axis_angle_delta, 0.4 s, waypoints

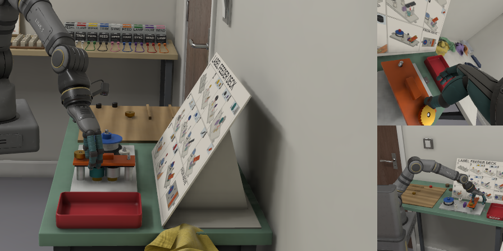R 222 -525 76, 0 0 -100, 9 -100 0, 48, tips 18 8 105, 20 69 105, 5 69 106. Base. Camera -42 -1750 541, 35 89 -29, 93 -35 5

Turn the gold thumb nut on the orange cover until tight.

position: -1.1 1.3 1.4; rotation: -0.79 -0.49 0.38 0.2; gripper: 4.5; thumb: -0.5 0.2 0.0; index: 0.0 0.0 0.0; middle: 0.0 0.0 0.0
base: 0.0 0.0 0.0
